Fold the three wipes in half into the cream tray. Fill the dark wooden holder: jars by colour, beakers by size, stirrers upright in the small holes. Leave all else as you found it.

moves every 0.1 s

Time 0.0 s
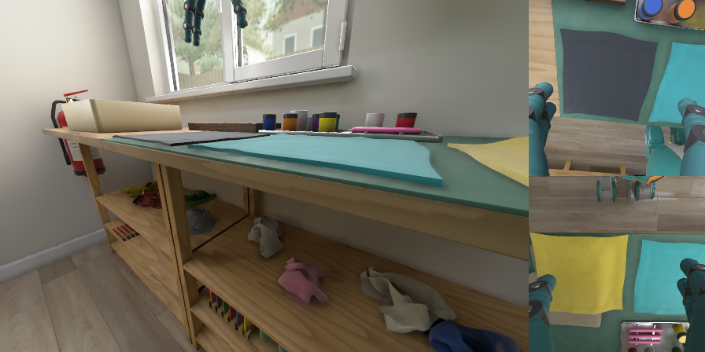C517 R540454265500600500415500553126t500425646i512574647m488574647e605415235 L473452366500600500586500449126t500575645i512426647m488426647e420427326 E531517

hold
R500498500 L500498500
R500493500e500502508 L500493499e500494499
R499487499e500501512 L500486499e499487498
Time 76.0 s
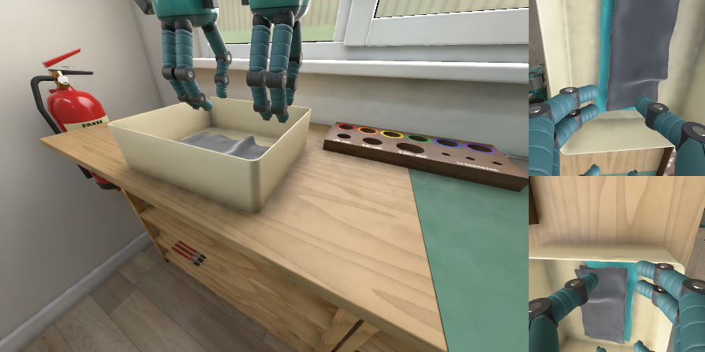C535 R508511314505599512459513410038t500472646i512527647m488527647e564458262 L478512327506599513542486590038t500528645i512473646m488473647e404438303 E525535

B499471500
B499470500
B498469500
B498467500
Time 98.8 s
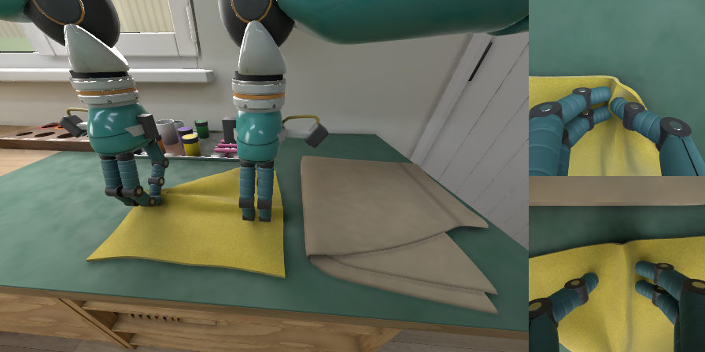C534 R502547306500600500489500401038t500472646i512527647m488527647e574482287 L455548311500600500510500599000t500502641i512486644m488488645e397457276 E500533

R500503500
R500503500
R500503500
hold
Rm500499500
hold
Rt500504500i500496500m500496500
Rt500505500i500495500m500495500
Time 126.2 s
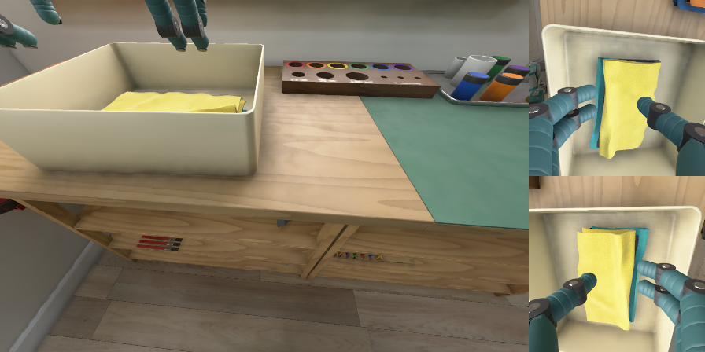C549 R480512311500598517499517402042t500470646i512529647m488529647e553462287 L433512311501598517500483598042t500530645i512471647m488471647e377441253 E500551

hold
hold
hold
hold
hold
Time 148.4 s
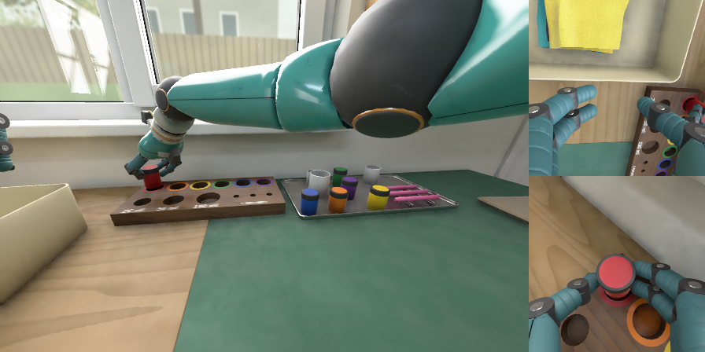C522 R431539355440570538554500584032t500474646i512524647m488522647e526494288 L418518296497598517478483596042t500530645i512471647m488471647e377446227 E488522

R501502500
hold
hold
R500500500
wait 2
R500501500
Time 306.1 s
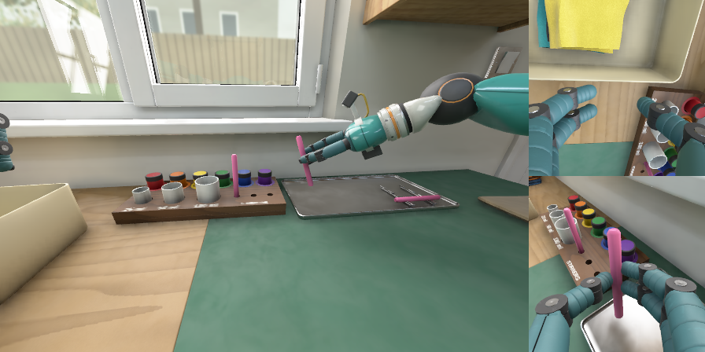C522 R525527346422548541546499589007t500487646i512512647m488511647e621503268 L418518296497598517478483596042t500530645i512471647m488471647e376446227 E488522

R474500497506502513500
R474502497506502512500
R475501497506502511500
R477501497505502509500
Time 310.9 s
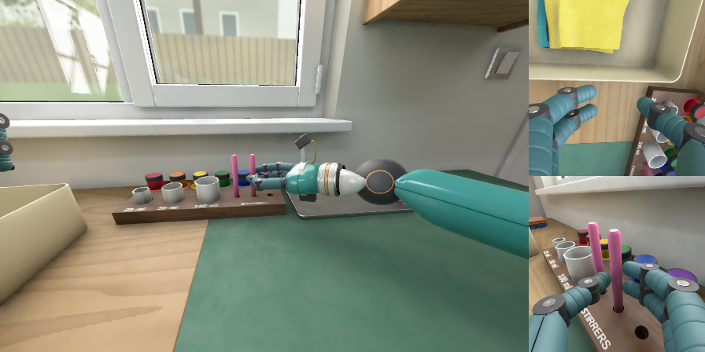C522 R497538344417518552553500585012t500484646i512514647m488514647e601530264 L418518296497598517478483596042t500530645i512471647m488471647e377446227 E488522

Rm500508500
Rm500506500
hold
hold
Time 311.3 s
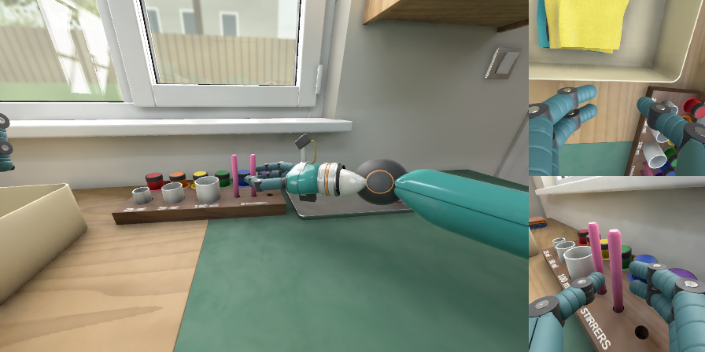C522 R497538344417518552553500585026t500478646i512521647m488521647e601530264 L418518296497598517478483596042t500530645i512471647m488471647e377446227 E488522

hold
hold
hold
hold
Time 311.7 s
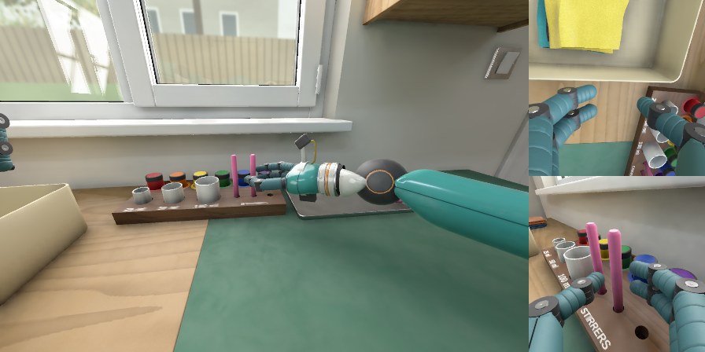C522 R497538344417518552553500585026t500478646i512521647m488521647e601530264 L418518296497598517478483596042t500530645i512471647m488471647e377446227 E488522

R501500500
R502499499
R504499497
R506499496
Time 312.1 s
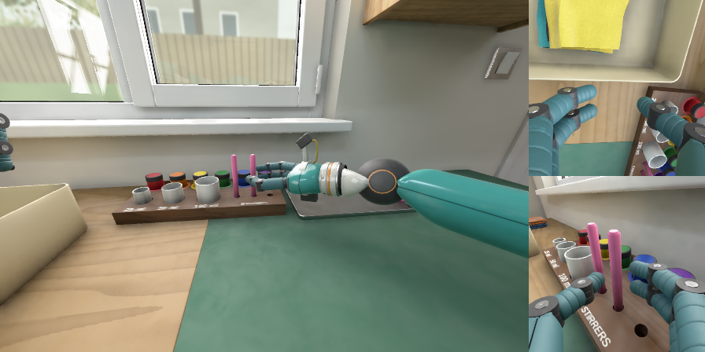C522 R498538343417518552553500585026t500478646i512521647m488521647e602530263 L418518296497598517478483596042t500530645i512471647m488471647e377446227 E488522

R508498495
R510497494
R511498494
R512498494
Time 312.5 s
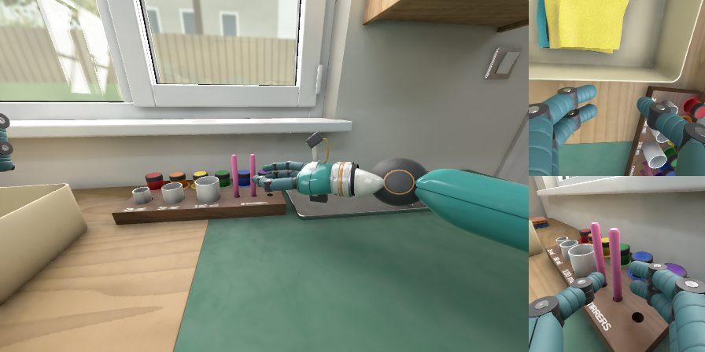C522 R502537341417518552553500585026t500478646i512521647m488521647e606529261 L418518296497598517478483596042t500530645i512471647m488471647e377446227 E488522

R514496495499499499500
R517494496498499498500
R520493499498500497500e520482500
R523493500497500495500e521477502
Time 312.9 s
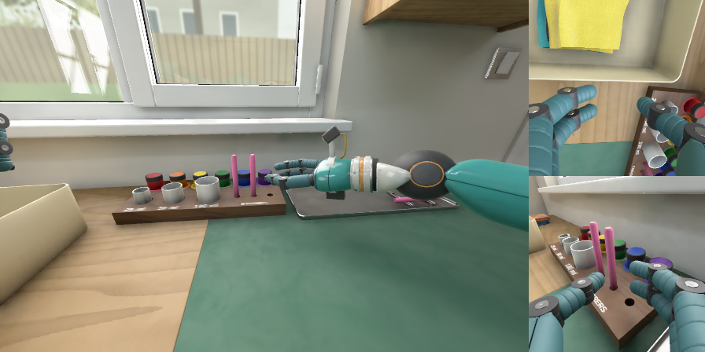C522 R510535339417522551553500585026t500478646i512521647m488521647e614523260 L418518296497598517478483596042t500530645i512471647m488471647e377446227 E488522

R526492502496499494500e521473503
R527490504496498493500
R527492505496498492500
R526494505496498491500
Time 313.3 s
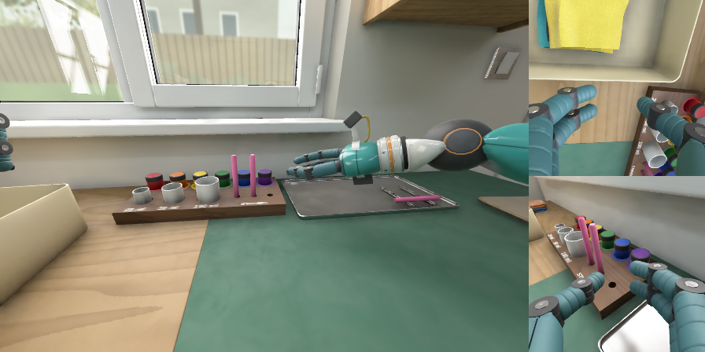C522 R522531341419534548551500586026t500478646i512521647m488521647e623511261 L418518296497598517478483596042t500530645i512471647m488471647e377446227 E488522

R524497505496497490500
R523498505496496490500
R522498505496495489500
R522499505496495488500
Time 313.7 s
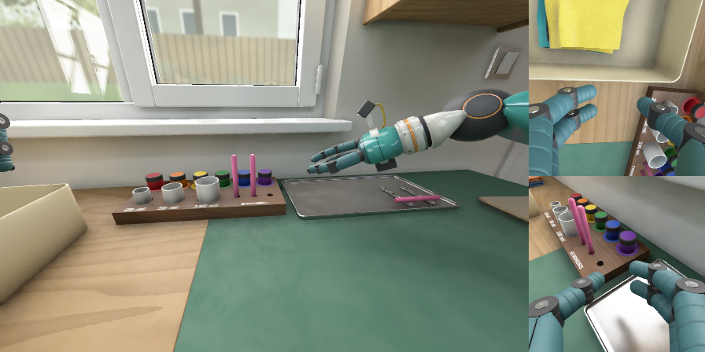C522 R532530342423549541545498589026t500478646i512521647m488521647e627502263 L418518296497598517478483596042t500530645i512471647m488471647e377446227 E488522

R521499505495495489500
R521500505495495489500
R521499506496495488500
R521499505496495488500
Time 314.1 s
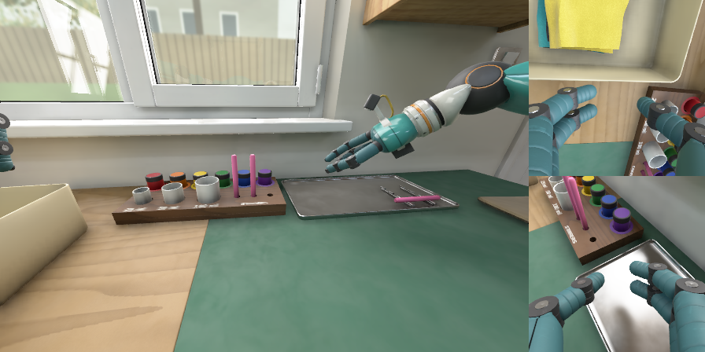C522 R542530344430564531538496592026t500478646i512521647m488521647e627495266 L418518296497598517478483596042t500530645i512471647m488471647e377446227 E488522

R521500505496495488500
R521500505495495488500
R521500505495495488500
R521500505496495488500
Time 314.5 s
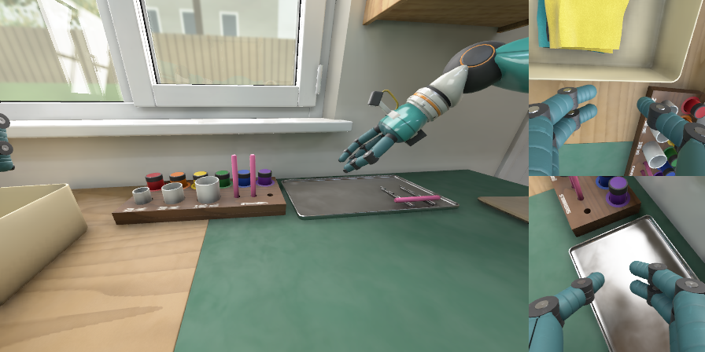C522 R551530346440577521530497595026t500478646i512521647m488521647e625489270 L418518296497598517478483596042t500530645i512471647m488471647e377446227 E488522

R521500505496495488500
R521500505496495488500
R521500505496495489500
R520500505496495489500
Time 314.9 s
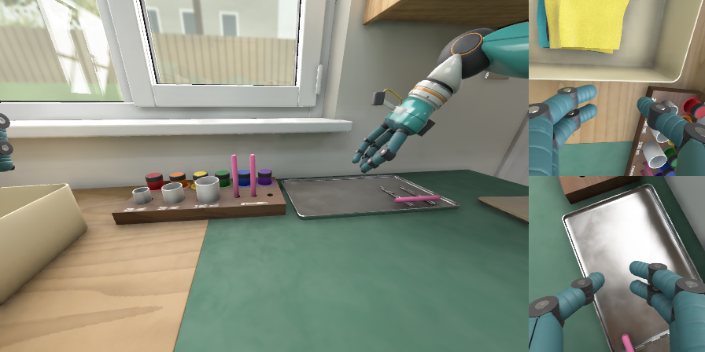C522 R561531348453587512522498597026t500478646i512521647m488521647e622485275 L418518296497598517478483596042t500530645i512471647m488471647e377446227 E488522

R520501504497494488500
R519503502498494488500
R519504500498495488500
R519505499499495488500
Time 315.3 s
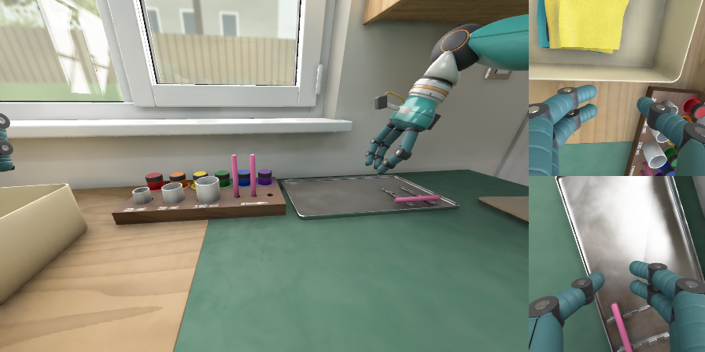C522 R569532349466594506515499599026t500478646i512521647m488521647e619483278 L418518296497598517478483596042t500530645i512471647m488471647e377446227 E488522

R519506499499494488500
R519507499500494487500
R518508498500494487500
R518507498500494488500
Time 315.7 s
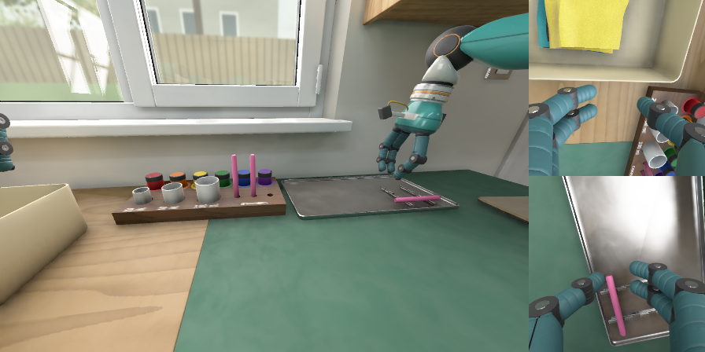C522 R579535348486599502504498600026t500478646i512521647m488521647e618481279 L418518296497598517478483596042t500530645i512471647m488471647e377446227 E488522

R518507498500494488500
R518507498500494488500
R518507498499494489500
R517508498499494489500
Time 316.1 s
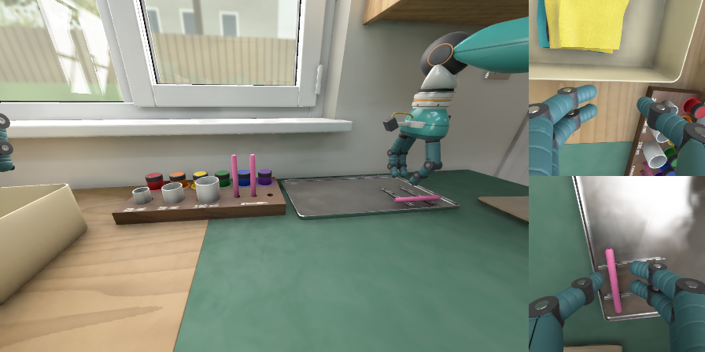C522 R587538347504600501495499600026t500478646i512521647m488521647e618480280 L418518296497598517478483596042t500530645i512471647m488471647e377446227 E488522

R515509498500495490500
R512509498500496492500
R509510499500497495500
R506511499500498497500
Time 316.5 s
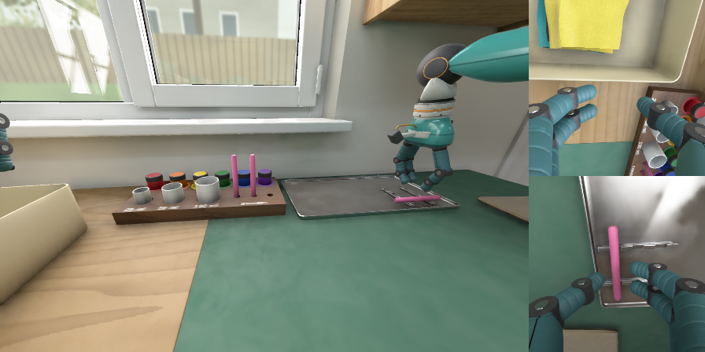C522 R593542346515599502488500599026t500478646i512521647m488521647e618481280 L418518296497598517478483596042t500530645i512471647m488471647e377446227 E488522

R504510500500499498500e500500500
R502508500500500499500
R501505500
R501504500
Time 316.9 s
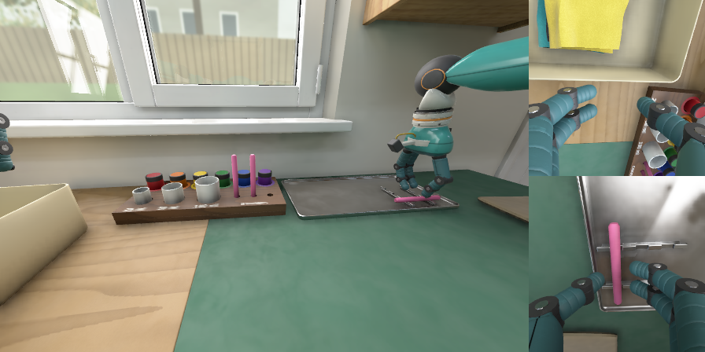C522 R594545346517598502488500599026t500478646i512521647m488521647e618481280 L418518296497598517478483596042t500530645i512471647m488471647e377446227 E488522

hold
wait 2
Rt500502499i500498499m500498499
R500501500t500506499i500496499m500495499
R500502500t500504500i500496500m500496500
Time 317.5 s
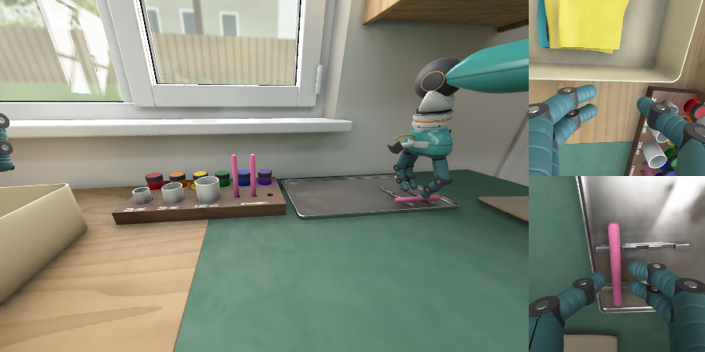C522 R594546346517598502488500599021t500481645i512519646m488519646e618481280 L418518296497598517478483596042t500530645i512471647m488471647e377446227 E488522

R500502500t500502500i500499500m500498500
R500503500t500505498i500496499m500496499
R500504500t500501500i500499500m500499500
R500504500t500504499i500497499m500497499
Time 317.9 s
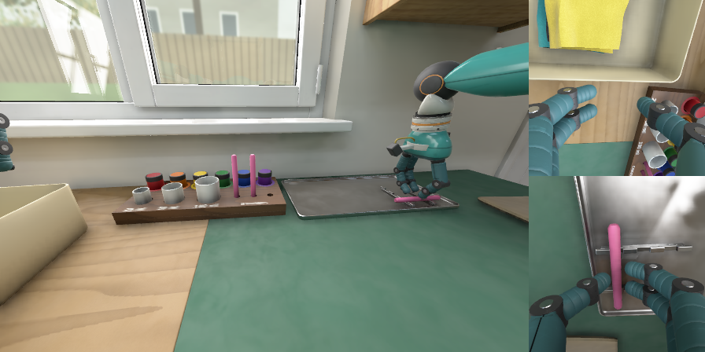C522 R594548346517598502488500599015t500485645i512516646m488516646e618482280 L418518296497598517478483596042t500530645i512471647m488471647e377446227 E488522

R500504500t500498501i500499500m500500501
R499504500t500501500m500498500
R499504500t500498501i500500501m500500501
R500504500
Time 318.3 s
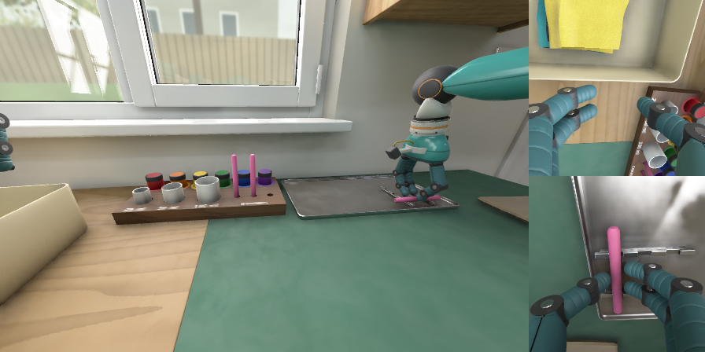C522 R594549346517599502488500599014t500485645i512516646m488515647e618483280 L418518296497598517478483596042t500530645i512471647m488471647e377446227 E488522

R500505500
R500504500
R500503500
R500502500
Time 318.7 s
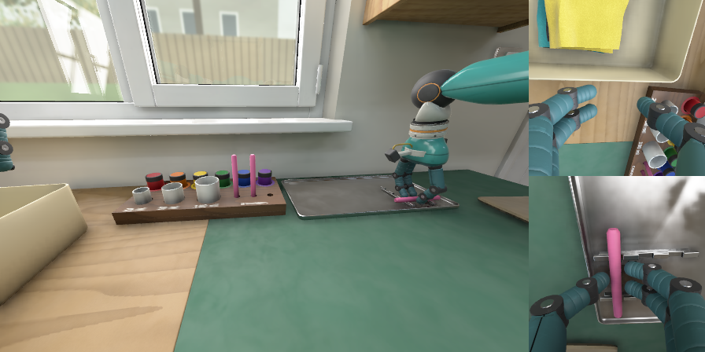C522 R594551346517598502488500599015t500483646i512516647m488516647e618484280 L418518296497598517478483596042t500530645i512471647m488471647e377446227 E488522

hold
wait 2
Rt500505500i500495500m500494500
hold
Rt500505500i500494500m500494500
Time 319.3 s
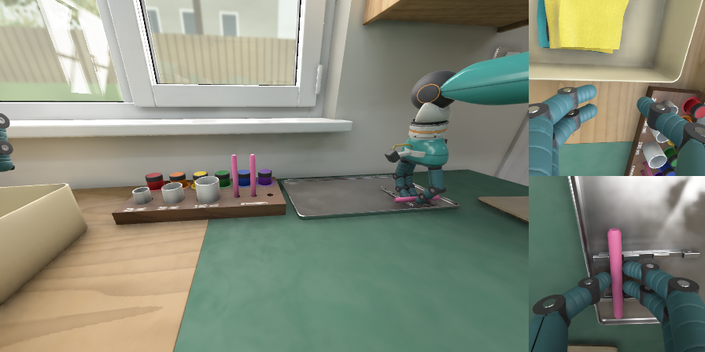C522 R594551346517598502488500599010t500486646i512513647m488512647e618484280 L418518296497598517478483596042t500530645i512471647m488471647e377446227 E488522

Rt500501500i500497500
Rt500504498i500497498m500497498
Rt500507496i500495497m500494497
Rt500508496
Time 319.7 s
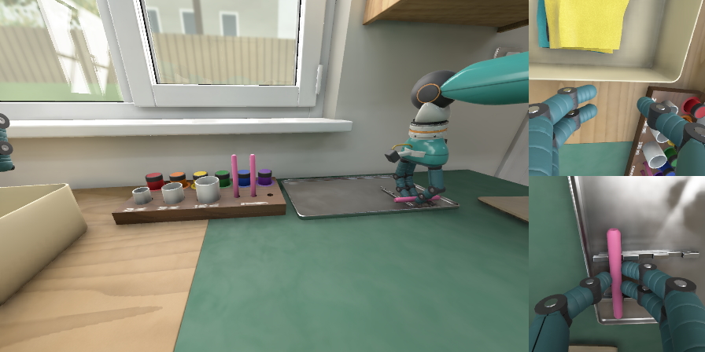C522 R594551346517598502488500599008t500487646i512512647m488511647e618484280 L418518296497598517478483596042t500530645i512471647m488471647e377446227 E488522

Rt500508497
hold
Rt500507498
hold
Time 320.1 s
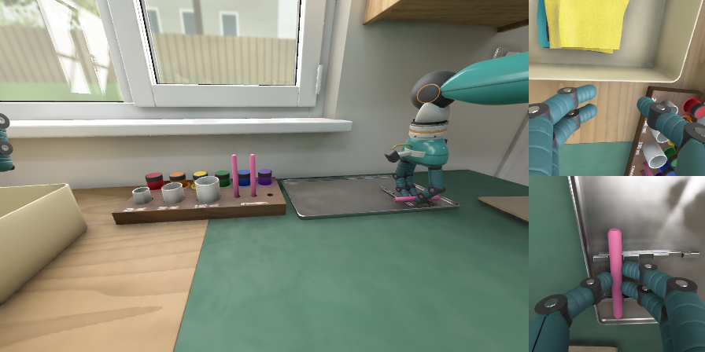C522 R594551346517598502488500599007t500487645i512512646m488511647e618484280 L418518296497598517478483596042t500530645i512471647m488471647e377446227 E488522

hold
R500499500
R500497500
R500495500
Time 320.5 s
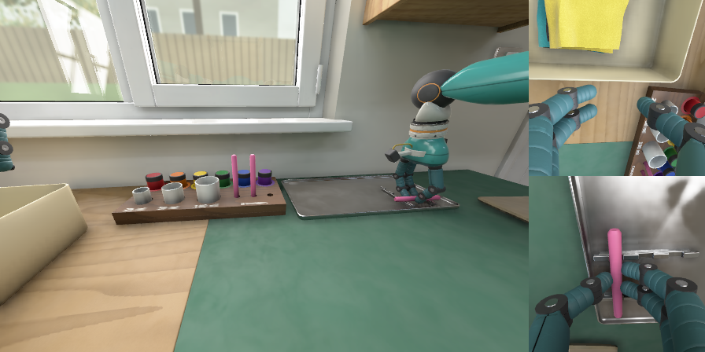C522 R594551346517598502488500599007t500487646i512512646m488511647e618484280 L418518296497598517478483596042t500530645i512471647m488471647e377446227 E488522

R500493500
R500490500
R500488500
R500487500
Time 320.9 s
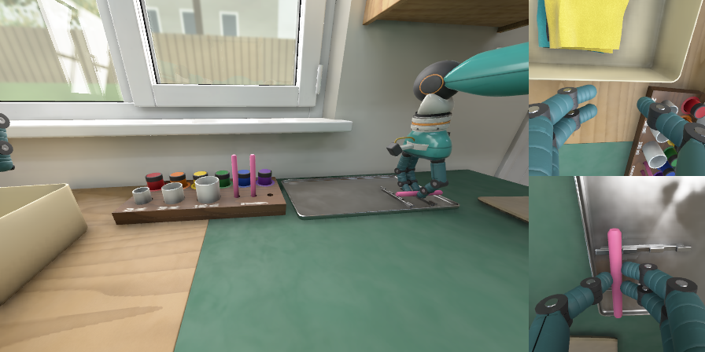C522 R594547346517598502488500599007t500487646i512512646m488511647e618482279 L418518296497598517478483596042t500530645i512471647m488471647e377446227 E488522

R499487500
R497488500500501502500
R494489500500503504500
R491490500501504506500
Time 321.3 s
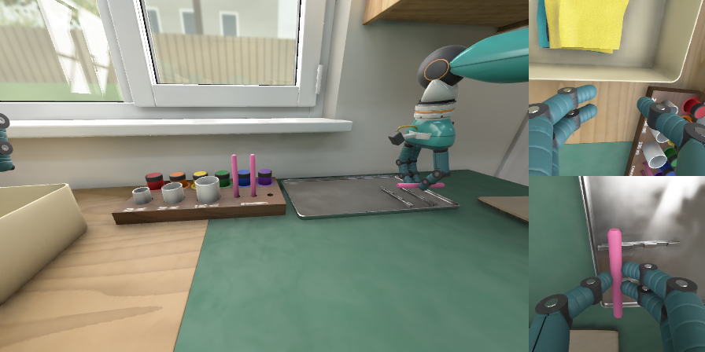C522 R593541346514599502490500599007t500487646i512512646m488511647e619480279 L418518296497598517478483596042t500530645i512471647m488471647e377446227 E488522

R488491499501505508500
R486492499501506509500
R484493499501507510500
R483494499501507511500
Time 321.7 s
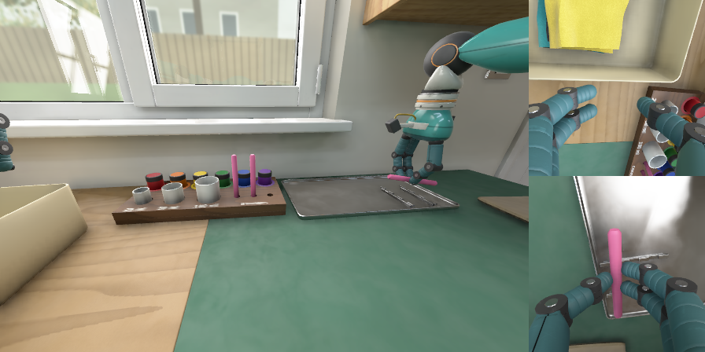C522 R586538346501600503499497600007t500487646i512512646m488511647e620480278 L418518296497598517478483596042t500530645i512471647m488471647e377446227 E488522

R483493499502507511500
R483493499502508511500
R483494498501508511500
R483494499501507512500
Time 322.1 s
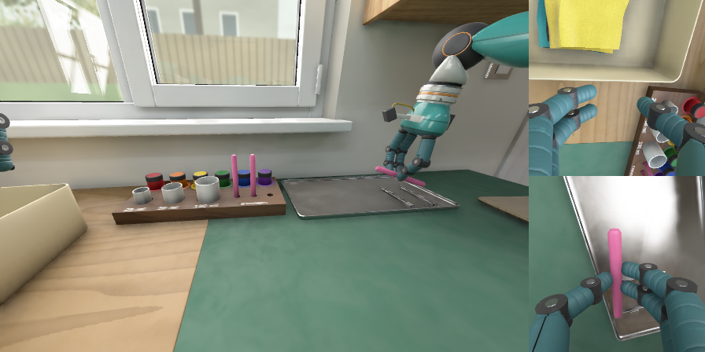C522 R578535346485599506511496599007t500487646i512512646m488511647e622480276 L418518296497598517478483596042t500530645i512471647m488471647e377446227 E488522

R483494499502507512500
R483493499502507511500e506498494
R483493498501507511500
R483493499501507511500
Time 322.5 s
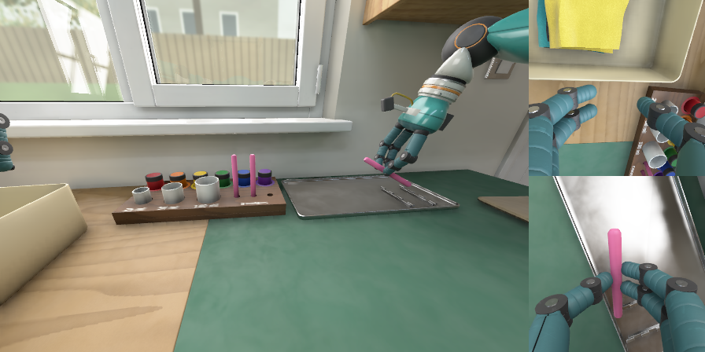C522 R570532345470595511522496597007t500487646i512512646m488511647e624480274 L418518296497598517478483596042t500530645i512471647m488471647e377446227 E488522

R483494499501507511500
R483494498502507511500
R482494498502507512500
R482495499502507512500
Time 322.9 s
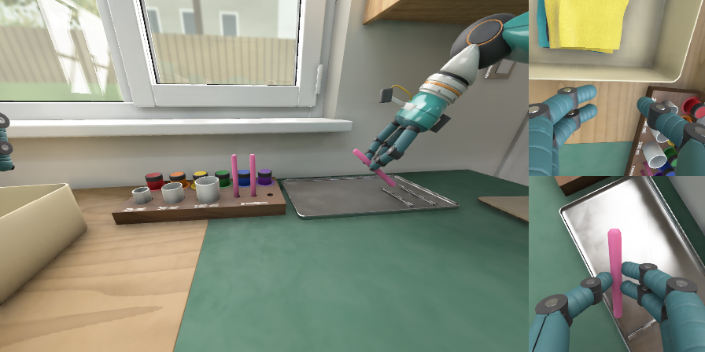C522 R563529345458589516532498595007t500487646i512512646m488511647e626482271 L418518296497598517478483596042t500530645i512471647m488471647e377446227 E488522

R481496499503506511500
R480497499504504511500
R479499499504503512500
R478500500505503512500
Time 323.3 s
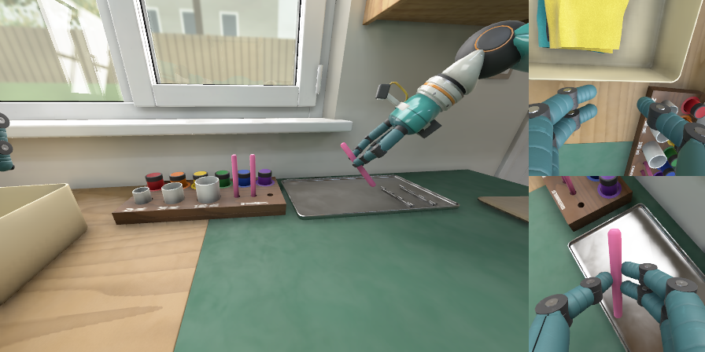C522 R553527345443578525540500592007t500487646i512512646m488511647e628485268 L418518296497598517478483596042t500530645i512471647m488471647e377446227 E488522

R477500500506502512500
R477500500506502512500
R477501499506502512500
R477501500506502512500
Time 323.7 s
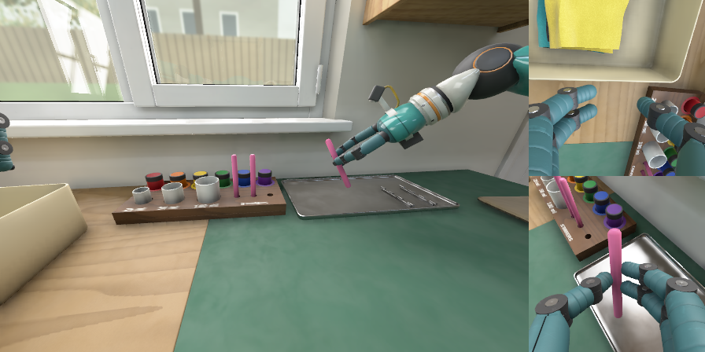C522 R543527345431564534543499590007t500487646i512512646m488511647e628492266 L418518296497598517478483596042t500530645i512471647m488471647e377446227 E488522

R477501500506502512500
R477500500506502512500
R477500500506502512500e495518497
R477501500506502512500
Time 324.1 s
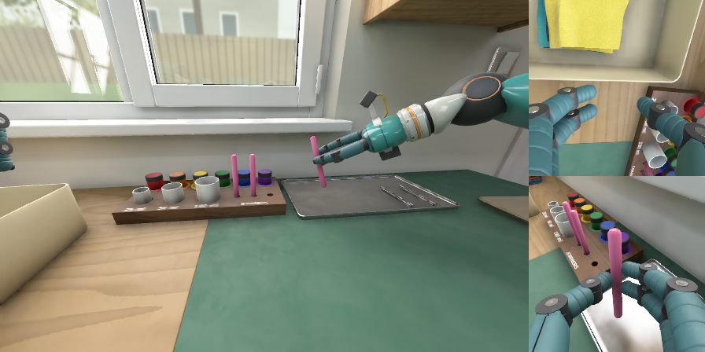C522 R532527345422548541546499589007t500487646i512512646m488511647e626500264 L418518296497598517478483596042t500530645i512471647m488471647e377446227 E488522

R477501499506502512500
R477501499506502511500
R478501500505502510500
R479502500504502509500
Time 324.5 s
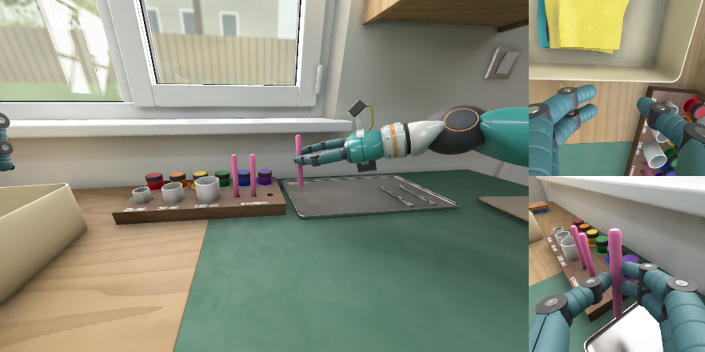C522 R522527345417530546549500587007t500487646i512512646m488511647e622510263 L418518296497598517478483596042t500530645i512471647m488471647e377446227 E488522

R481503500504502508500t500508496i500496499
R482504499503502506500
R483504499502502503500
R485504499501501502500
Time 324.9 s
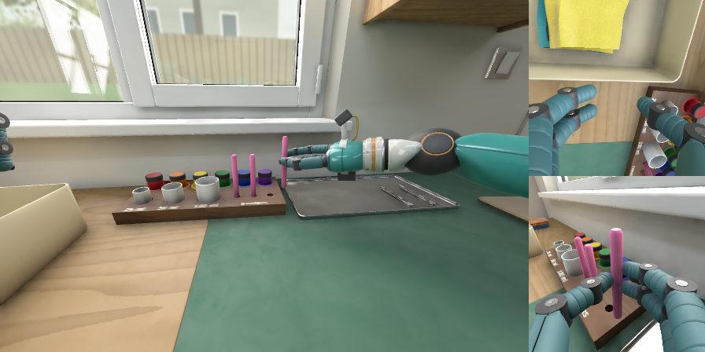C522 R514529345416521550551500586007t500488645i512513647m488511647e616517264 L418518296497598517478483596042t500530645i512471647m488471647e377446227 E488522

R487504499501501502500
R488504500501501502500
R490503500
R494502500
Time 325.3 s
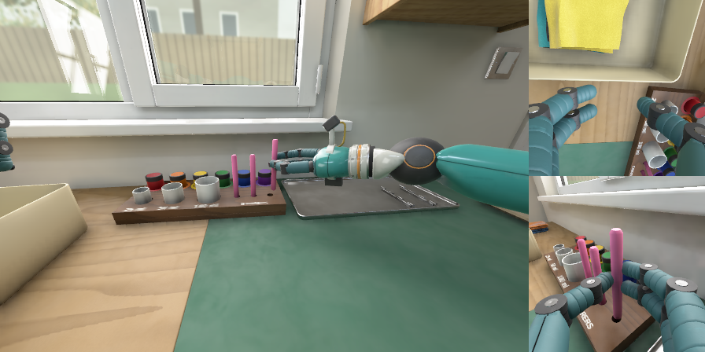C522 R509530345416518551552501585007t500488645i512513647m488511647e613520264 L418518296497598517478483596042t500530645i512471647m488471647e377446227 E488522

R497502500501501500500
Rt500507498i500494498
hold
R500499500
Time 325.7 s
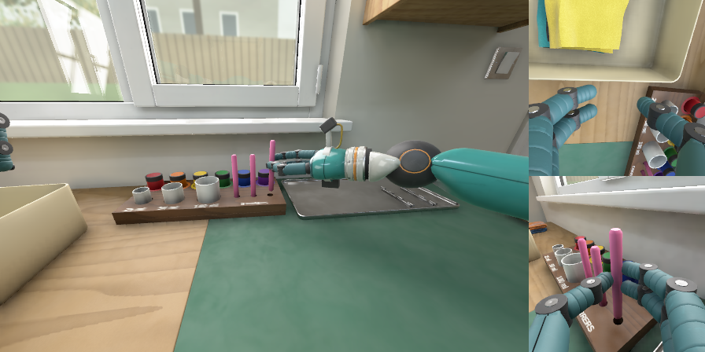C522 R508531345417517552553500585007t500488645i512512647m488511647e612522264 L418518296497598517478483596042t500530645i512471647m488471647e377446227 E488522

hold
hold
hold
R500501500
R499502500
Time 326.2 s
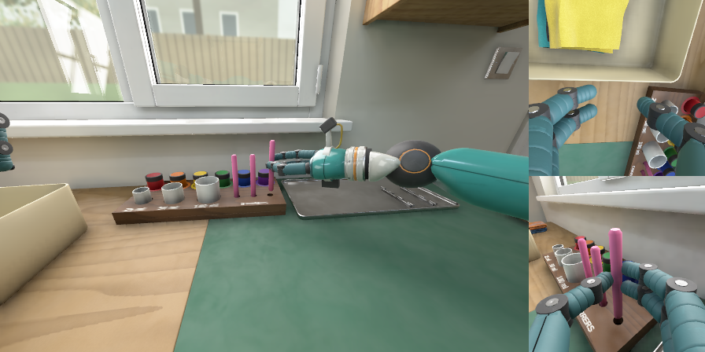C522 R508531345417518552553500585007t500488646i512512647m488511647e612522264 L418518296497598517478483596042t500530645i512471647m488471647e377446227 E488522

R499502500
R499503500
R499503500500500499500
R499503500
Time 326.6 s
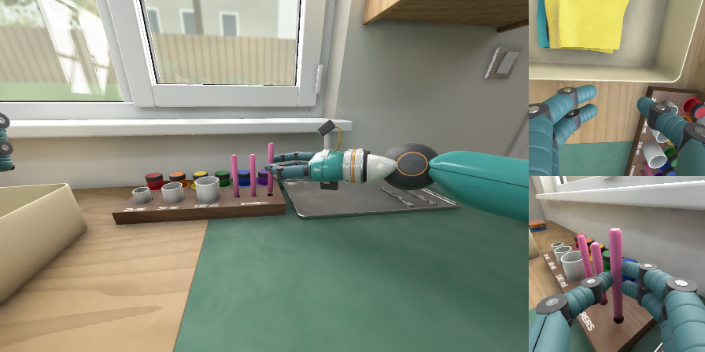C522 R507532345417518552553499585007t500488646i512512647m488511647e611522264 L418518296497598517478483596042t500530645i512471647m488471647e377446227 E488522

R500503500
R500505500
R500505500
R500504500
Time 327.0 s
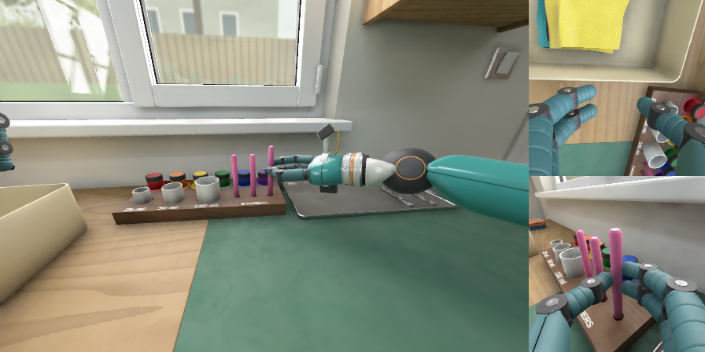C522 R507534345417518552553499585007t500488646i512512647m488511647e611523264 L418518296497598517478483596042t500530645i512471647m488471647e377446227 E488522

R500504500
R500505500
R500505500
R500504501
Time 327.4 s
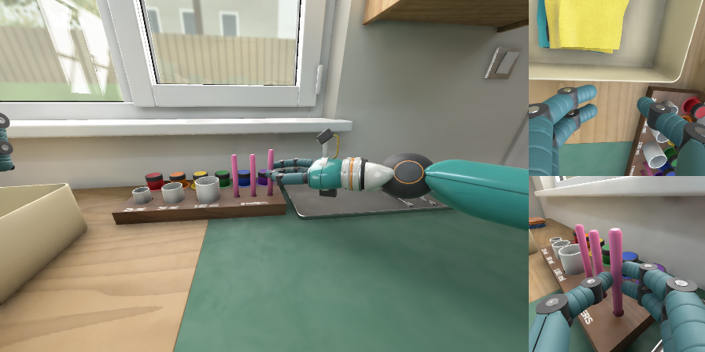C522 R507536345417518552553499585007t500488646i512512647m488511647e611523264 L418518296497598517478483596042t500530645i512471647m488471647e377446227 E488522

R500504501
R500504500
R500504499
R500503500
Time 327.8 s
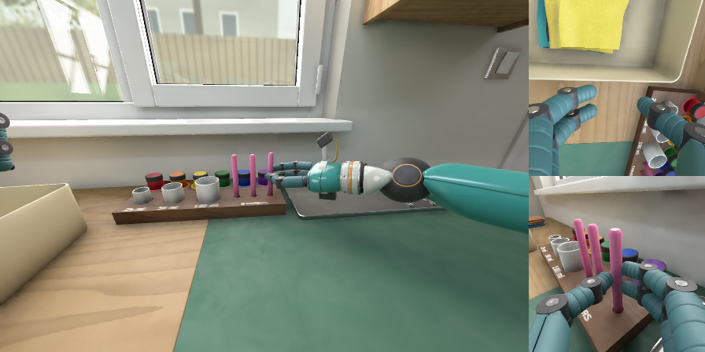C522 R507538345417518552553499585007t500488646i512512647m488511647e611523264 L418518296497598517478483596042t500530645i512471647m488471647e377446227 E488522

hold
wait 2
Rt500504498i500497499m500497499
Rt500501500i500499500m500499500
Rt500498500i500502500m500502500
